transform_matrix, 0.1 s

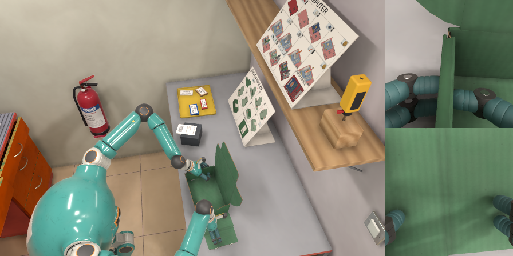R 600 -87 20, 18 0 -98, 12 -99 2, 91, tips 0 -55 145, 12 53 147, -12 55 146. L 632 235 26, 68 10 -72, 15 -99 0, 5, tips 0 9 126, 12 -13 130, -12 -13 129. Base. Camera 489 -702 1404, 5 68 -73, 99 -13 -5
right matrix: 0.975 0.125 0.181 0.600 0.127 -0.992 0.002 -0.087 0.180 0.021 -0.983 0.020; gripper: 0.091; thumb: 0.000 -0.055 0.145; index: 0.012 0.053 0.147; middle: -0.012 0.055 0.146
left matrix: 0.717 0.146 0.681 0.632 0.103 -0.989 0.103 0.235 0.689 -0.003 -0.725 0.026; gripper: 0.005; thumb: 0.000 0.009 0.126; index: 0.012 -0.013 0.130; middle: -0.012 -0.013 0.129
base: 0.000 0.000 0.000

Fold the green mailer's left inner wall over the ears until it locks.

right matrix: 0.977 0.130 0.170 0.600 0.130 -0.991 0.010 -0.088 0.170 0.012 -0.985 0.007; gripper: 0.076; thumb: 0.000 -0.054 0.146; middle: -0.012 0.045 0.148
left matrix: 0.700 0.137 0.701 0.637 0.095 -0.991 0.098 0.236 0.707 -0.002 -0.707 0.008; gripper: 0.000; thumb: 0.000 0.002 0.122; index: 0.012 -0.002 0.125; middle: -0.012 -0.002 0.124
